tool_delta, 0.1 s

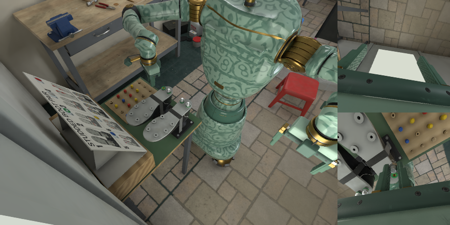R -94 636 620, -1 100 -1, -44 0 90, 17. L 343 524 216, 0 100 0, 69 0 -73, 110. Base. Camera 830, -2 82 58, 100 2 0

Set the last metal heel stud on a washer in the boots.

R461492502500499480484 L500500500500500500500 B500500500
